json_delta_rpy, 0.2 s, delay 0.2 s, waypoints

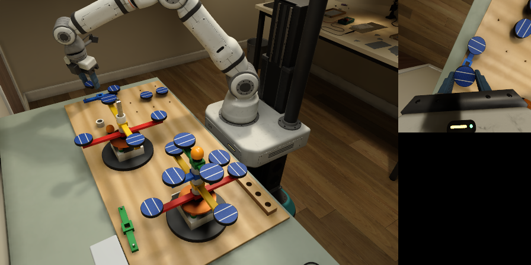R 556 -291 933, -18 -11 -98, -52 86 0, 48. Camera 708 792 1508, -39 -67 -63, -87 50 0

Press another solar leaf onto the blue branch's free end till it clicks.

{"arm": {"position": {"x": 32.8, "y": -4.4, "z": -14.1}, "rotation": {"roll": 0.0, "pitch": 0.0, "yaw": -14.2}, "grip": 0.35}}
